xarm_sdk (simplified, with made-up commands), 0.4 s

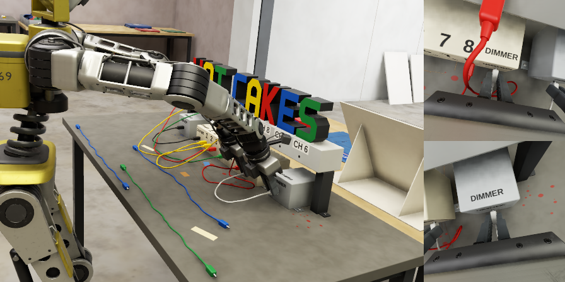R 625 -187 45, 48 10 -87, 21 -98 0, 12. L 596 -49 45, 48 10 -87, 21 -98 0, 12. Base. Camera 85 -1263 557, 29 90 -31, 96 -28 8
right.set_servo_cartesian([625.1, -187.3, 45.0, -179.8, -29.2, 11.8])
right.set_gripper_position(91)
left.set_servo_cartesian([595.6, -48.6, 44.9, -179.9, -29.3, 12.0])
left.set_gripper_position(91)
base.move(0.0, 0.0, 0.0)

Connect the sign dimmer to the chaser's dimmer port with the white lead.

right.set_servo_cartesian([641.9, -184.0, 45.1, -180.0, -30.2, 11.8])
right.set_gripper_position(0)
left.set_servo_cartesian([611.9, -44.5, 45.0, -180.0, -30.1, 11.9])
left.set_gripper_position(0)
